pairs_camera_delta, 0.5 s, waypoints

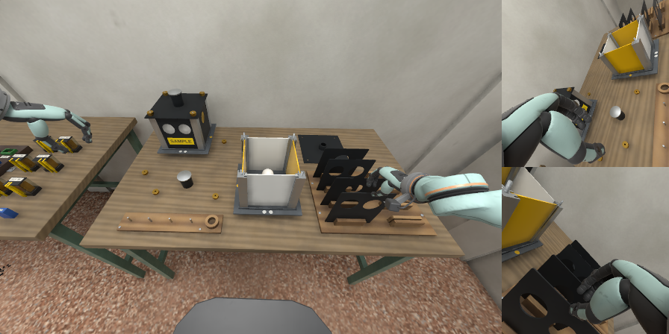R 348 62 513, 1 53 85, 3 -85 53, 15, tips 13 25 105, 17 54 105, 3 53 105. L -411 -55 421, 0 68 74, -60 59 -54, 34, tips 13 -16 104, 18 -63 106, 3 -62 105. Base. Head 2 42. Camera 1395, 0 -68 -74

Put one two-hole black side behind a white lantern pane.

R: position x=+1 y=+12 z=+13 grip=-1 thumb thumb_x=+0 thumb_y=+0 thumb_z=+0 index index_x=+0 index_y=+0 index_z=+0 middle middle_x=+0 middle_y=+0 middle_z=+0 | L: position x=+0 y=+0 z=+0 rotation rx=+0.0 ry=+0.0 rz=+0.0 grip=+1 thumb thumb_x=+0 thumb_y=+0 thumb_z=+0 index index_x=+0 index_y=+0 index_z=+0 middle middle_x=+0 middle_y=+0 middle_z=+0 | base forward=+0 left=+0 turn_left=+0.0 | head pan=+0.1 tilt=+0.0
